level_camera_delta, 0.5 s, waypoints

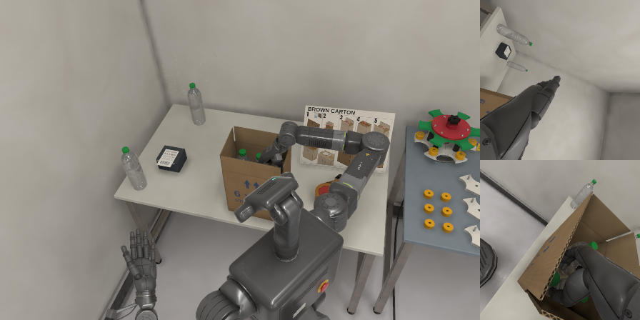R 48 1199 1054, 21 97 -7, -92 22 32, 43, tips 15 18 124, 23 76 125, 7 76 125, -10 41 64, -22 40 58. L -373 1008 611, 28 -87 41, 43 -27 -86, 28, tips 56 -104 74, 26 -140 101, 4 -154 102, -18 -145 97, -40 -123 85. Base. Camera 2228, -5 73 68, 100 7 0

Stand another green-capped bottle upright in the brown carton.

R492349518511504530501t500500500i500500500m500500500r500500502l500500501 L500500500500500500499t499500500i500497496m500500500r500500500l501500500 B500500500
